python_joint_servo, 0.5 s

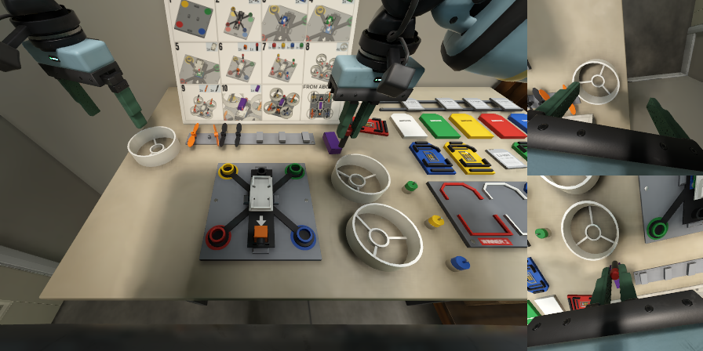R joints 137 36 -83 99 -78 101 -115, 519 -160 87, 0 1 -100, 0 100 1, 13. L joints 148 48 -98 92 106 -99 24, 550 291 100, 0 0 -100, 34 94 0, 110. Torso joints 274. Base. Head 0 52. Camera 229 0 317, 62 0 -79, 0 -100 0
right.servo_j([2.399, 0.621, -1.452, 1.728, -1.356, 1.771, -2.006])
right.gripper.move(0.013)
left.servo_j([2.591, 0.841, -1.708, 1.602, 1.849, -1.726, 0.422])
left.gripper.move(0.110)
torso.move(0.274)
base.move(0.000, 0.000, 0.000)
head.move(0.002, 0.907)

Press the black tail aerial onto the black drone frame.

right.servo_j([2.453, 0.354, -1.445, 1.671, -1.288, 1.750, -1.785])
right.gripper.move(0.000)
left.servo_j([2.592, 0.841, -1.708, 1.602, 1.849, -1.726, 0.422])
